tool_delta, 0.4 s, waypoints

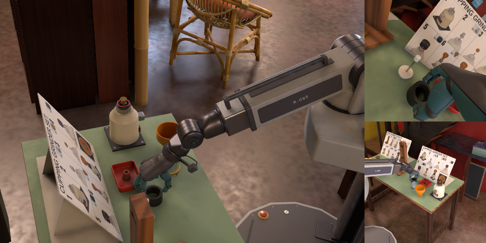R -27 1092 962, 0 100 0, -96 0 -29, 60, tips 15 9 122, 24 83 123, 6 85 123, -9 32 79, -18 32 70. Camera 1132, 4 64 77, 100 -6 0

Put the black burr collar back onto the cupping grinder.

R500500507500500500496t500499500i500497500m500492500r500500499l500500501
